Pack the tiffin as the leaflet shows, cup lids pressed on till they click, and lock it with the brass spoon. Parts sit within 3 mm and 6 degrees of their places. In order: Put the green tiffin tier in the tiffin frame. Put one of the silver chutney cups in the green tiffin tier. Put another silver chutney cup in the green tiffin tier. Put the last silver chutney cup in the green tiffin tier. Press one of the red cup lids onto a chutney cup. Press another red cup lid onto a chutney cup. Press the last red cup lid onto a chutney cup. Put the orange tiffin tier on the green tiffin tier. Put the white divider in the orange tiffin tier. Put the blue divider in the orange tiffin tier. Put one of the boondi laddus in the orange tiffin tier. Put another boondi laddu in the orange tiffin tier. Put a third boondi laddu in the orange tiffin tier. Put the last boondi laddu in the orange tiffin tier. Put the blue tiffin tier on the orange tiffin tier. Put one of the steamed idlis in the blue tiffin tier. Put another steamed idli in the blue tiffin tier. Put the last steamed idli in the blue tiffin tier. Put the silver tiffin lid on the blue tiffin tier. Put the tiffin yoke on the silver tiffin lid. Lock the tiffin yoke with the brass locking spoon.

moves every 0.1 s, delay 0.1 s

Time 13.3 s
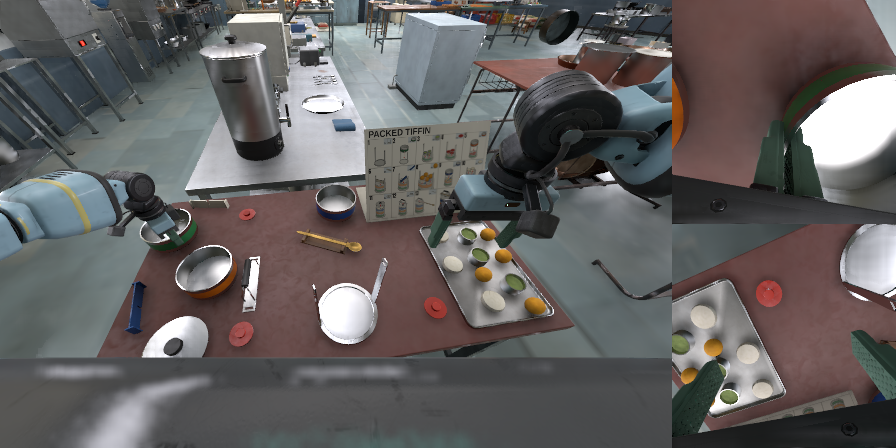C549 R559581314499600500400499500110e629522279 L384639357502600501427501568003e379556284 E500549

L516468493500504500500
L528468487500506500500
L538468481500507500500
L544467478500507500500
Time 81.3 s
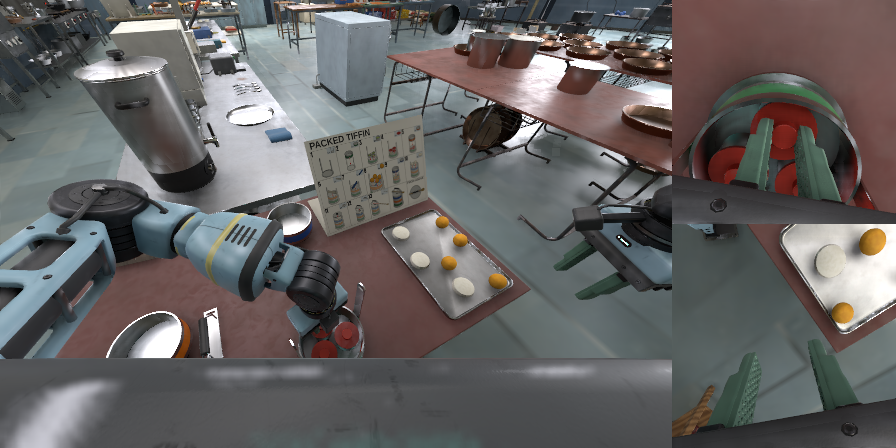C549 R602589300500600501496499600042e649544238 L495635295501600500576499564020e421561308 E500549

L500514500
hold
hold
L499506500e500500500
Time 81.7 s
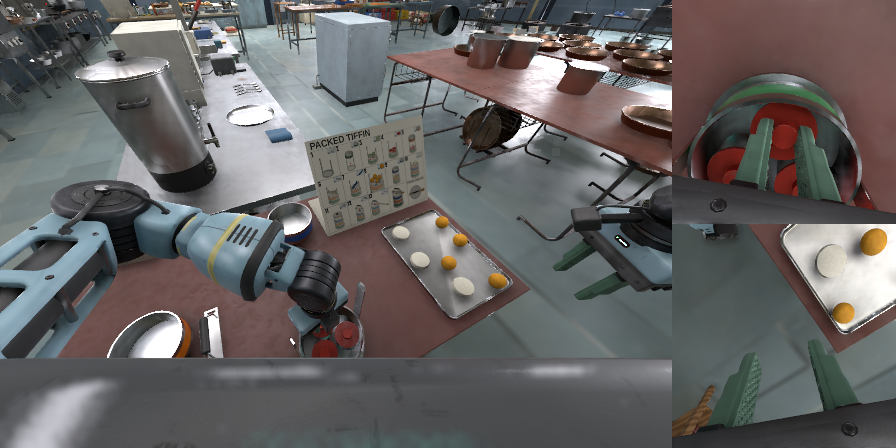C549 R602589300500600501496499600042e649544239 L496635295501600500576499564020e421561309 E500549

L499500500
L500499500
hold
hold
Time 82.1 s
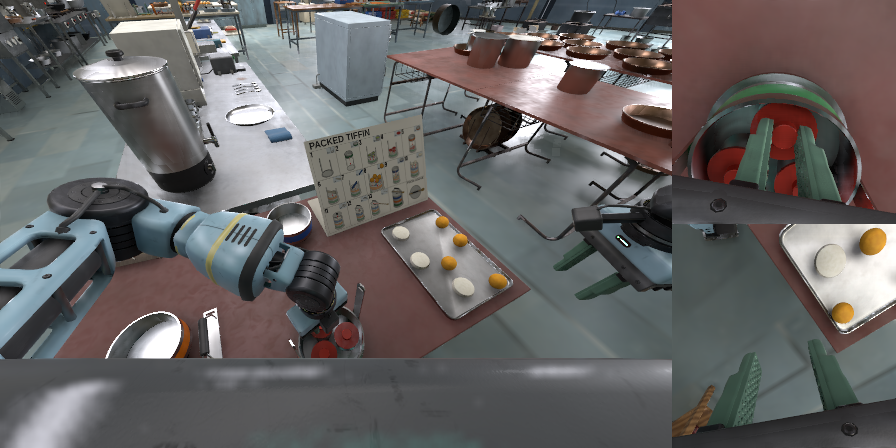C549 R602589300500600501496499600042e649544238 L495635294501600500576499564020e421560308 E500549

hold
L500500500500500500516
hold
hold
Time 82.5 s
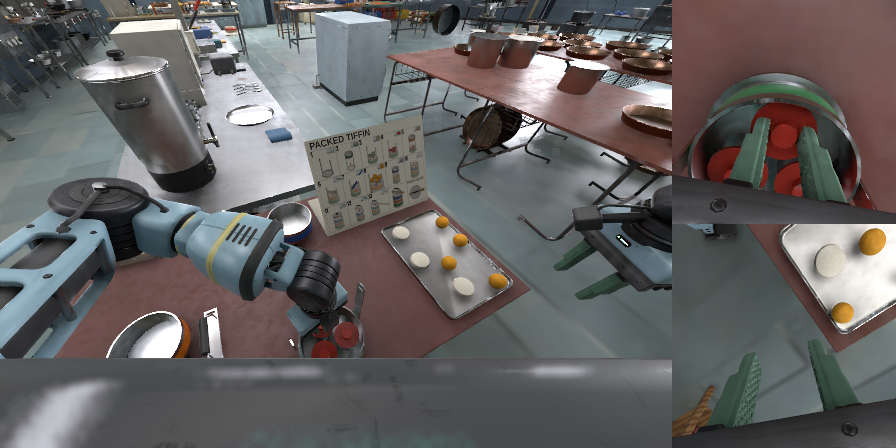C549 R602589300500600501496499600042e649544238 L495635295501600500576499564026e421560308 E500549

hold
L500499500
L500492500
L499484500
L494480501
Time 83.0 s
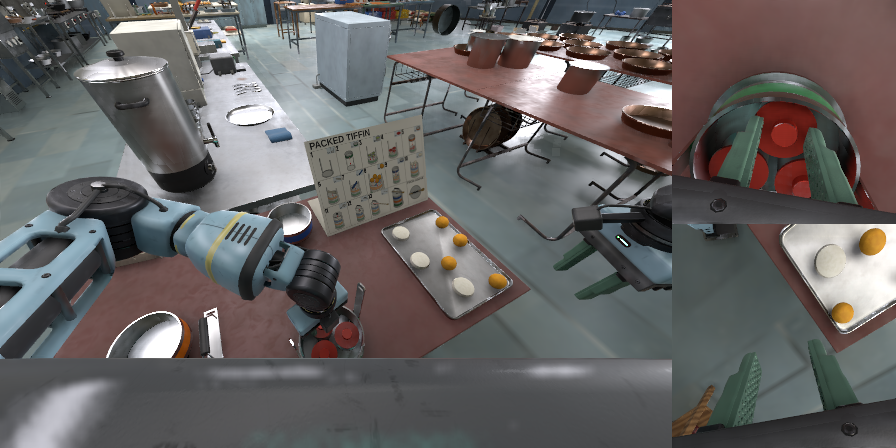C549 R602589300500600501496499600042e649544238 L495633295502600500577499564036e421559308 E500549

L488479502500499500500
L472484503500498500500
L457490505500497500500
L446494505499496500500
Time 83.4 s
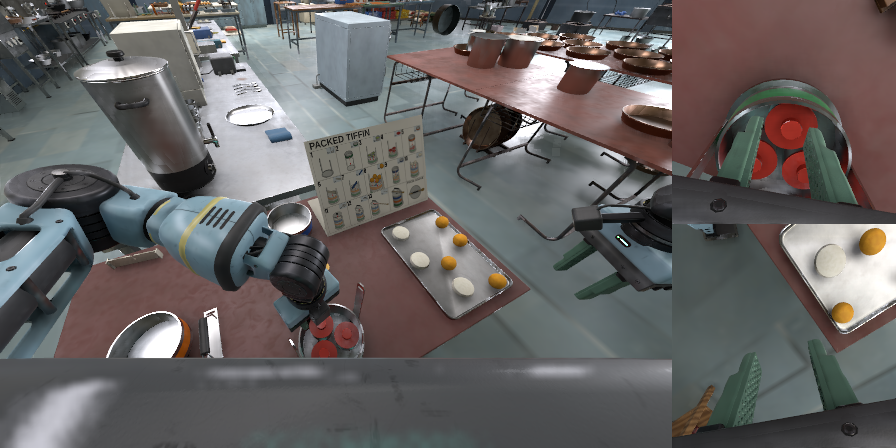C549 R602589300500600501496499600042e649544238 L488625296501600500576499565036e413554307 E500549

L440496505499496500500e440488468
L437497504500496500500e441488461
L437496504500496500500
L437497502500495501500
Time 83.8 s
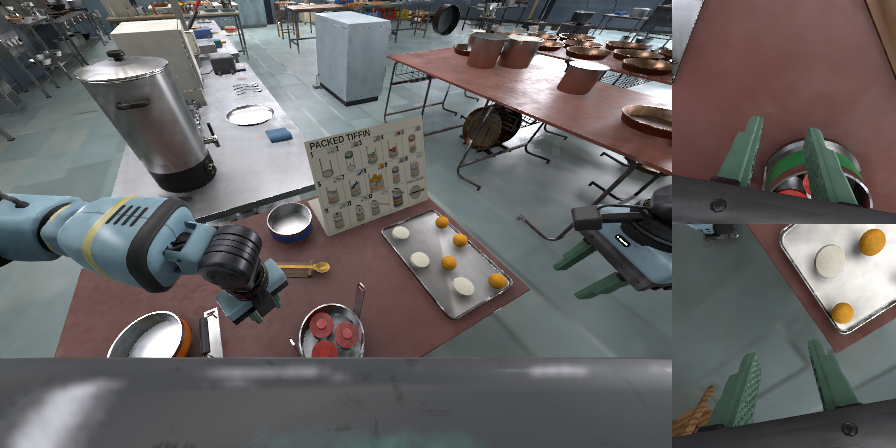C549 R602589300500600501496499600042e649544238 L463623298502600501572498570036e387549293 E500549

L438496502500495501500
L438497500500495501500
L438497500500494500500
L444497499500494500500
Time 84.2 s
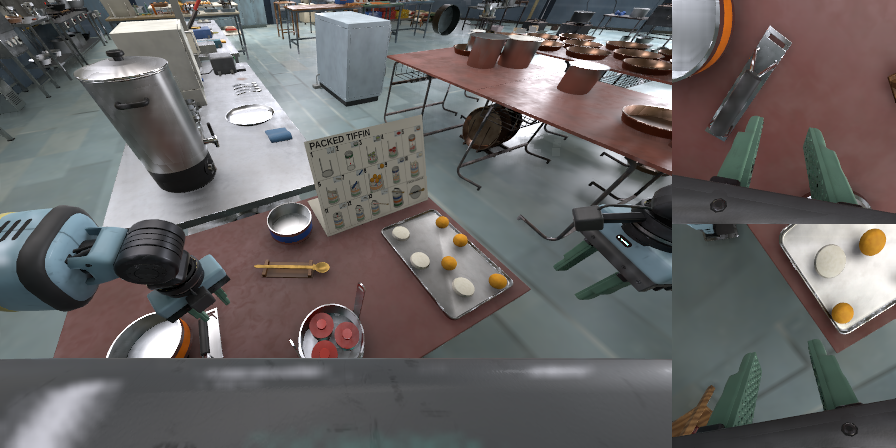C549 R602589300500600501496499600042e649544238 L436621299501600501566498575036e366547268 E500549

L452497498500495501500
L465498498500495501500
L478498499500496501500
L490499500
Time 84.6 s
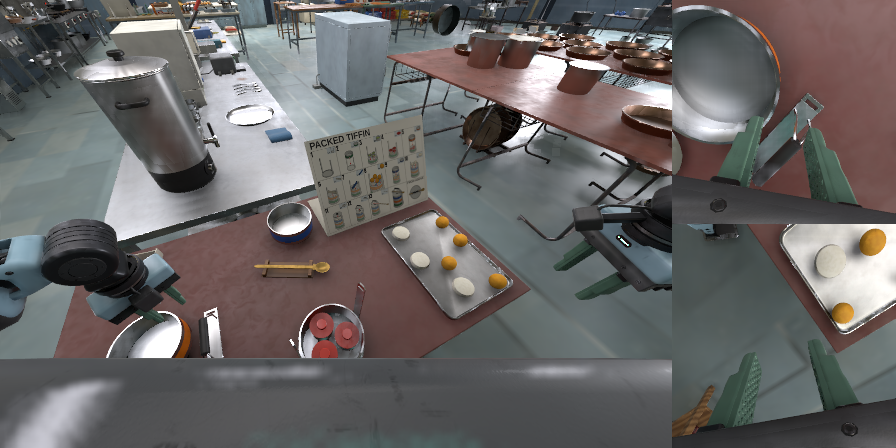C549 R602589300500600501496499600042e649544238 L414620298501600501560498580036e358547247 E500549

hold
L500500500
hold
L500501500
L500506500
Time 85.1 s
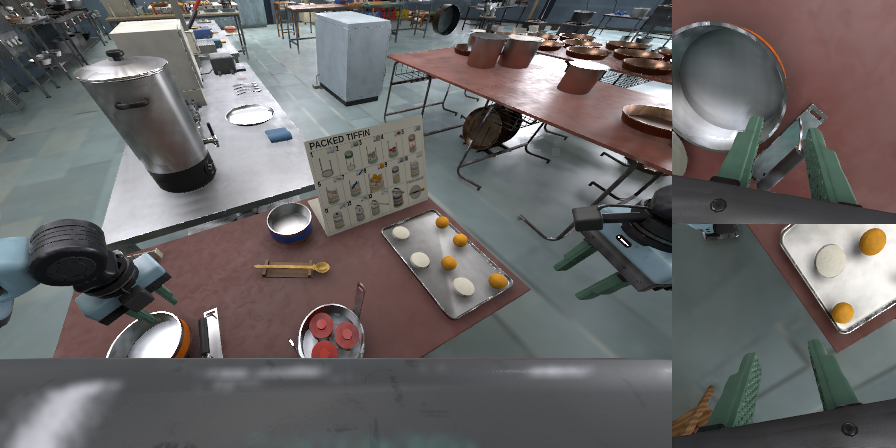C549 R602589300500600501496499600042e649544238 L412620298500600501559499581036e358547244 E500549

L500513500
L500521500
L500526500
L500524500e502501509
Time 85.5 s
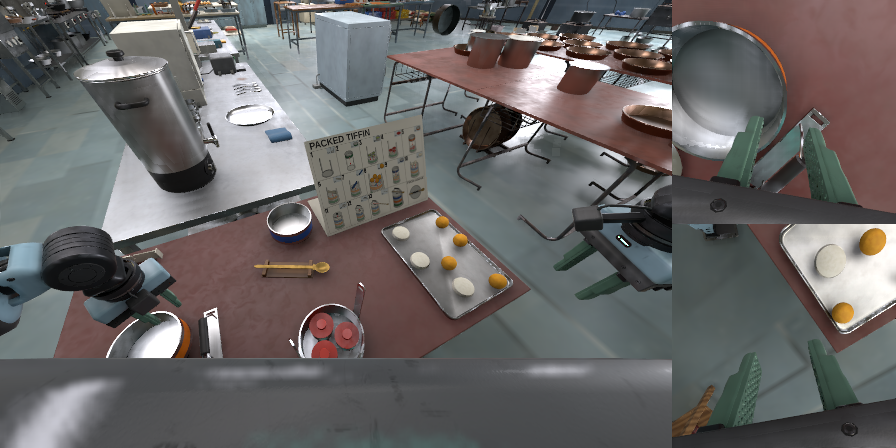C549 R602589300500600501496499600042e649544238 L412624298500600501558499581036e358548246 E500549

L500520500
L500517500
L499517499
L500514500
